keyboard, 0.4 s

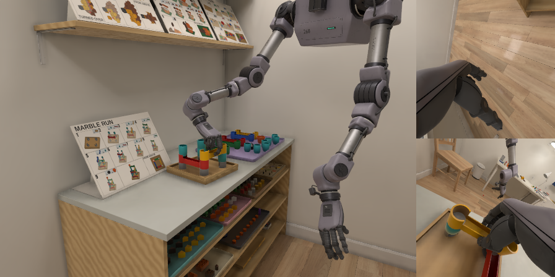R 24 373 1255, 4 100 3, 77 -1 -64, 22, tips 15 28 124, 22 64 126, 5 65 125, -12 43 56, -28 40 51. L 428 563 844, 53 84 -12, 64 -31 70, 96, tips 15 12 123, 26 -105 124, 5 -106 125, -16 -106 122, -40 -102 103. Base. Camera 1224, 0 24 97, 100 0 0

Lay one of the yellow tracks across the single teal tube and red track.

R> f2 thumb -3 -23 7 index 1 13 4 middle 0 9 3
